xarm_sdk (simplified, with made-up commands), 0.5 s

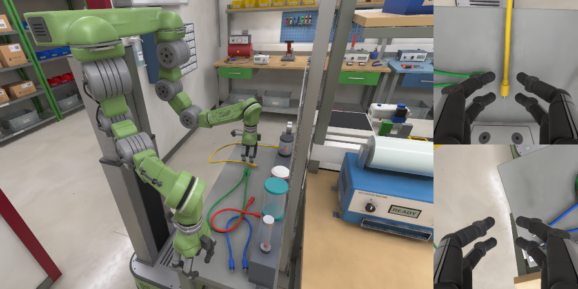R 433 -411 100, -1 0 -100, 29 96 0, 31, tips 18 -23 146, 18 23 146, -18 23 146, -18 -23 147. L 435 177 50, 0 -1 -100, -1 100 -1, 31, tips 18 23 147, 18 -23 146, -18 -23 147, -18 23 146. Base. Camera 636 -713 681, -33 79 -52, 93 35 -5
right.set_servo_cartesian([432.8, -411.2, 99.9, 179.9, -0.3, 163.4])
right.set_gripper_position(206)
right.move_thumb(18.4, -23.4, 146.5)
right.move_index(18.4, 23.2, 146.2)
right.move_middle(-18.4, 23.2, 146.2)
right.move_ring(-18.4, -22.6, 146.5)
left.set_servo_cartesian([434.9, 177.3, 50.1, -179.7, 0.1, -179.6])
left.set_gripper_position(207)
left.move_thumb(18.4, 23.3, 146.5)
left.move_index(18.4, -23.5, 146.3)
left.move_middle(-18.4, -23.4, 146.5)
left.move_ring(-18.4, 23.3, 146.5)
base.move(0.0, 0.0, 0.0)

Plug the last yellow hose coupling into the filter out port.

right.set_servo_cartesian([432.5, -411.1, 100.0, 179.9, -0.3, 163.4])
right.set_gripper_position(205)
right.move_thumb(18.4, -23.0, 146.3)
right.move_index(18.4, 23.5, 146.2)
right.move_middle(-18.4, 23.5, 146.2)
right.move_ring(-18.4, -22.8, 146.2)
left.set_servo_cartesian([434.1, 176.2, 33.0, -179.9, 0.0, -180.6])
left.set_gripper_position(103)
left.move_thumb(18.4, 18.3, 145.0)
left.move_index(18.4, -17.0, 144.3)
left.move_middle(-18.4, -16.4, 144.5)
left.move_ring(-18.4, 16.3, 144.5)
base.move(0.2, 0.0, 0.0)
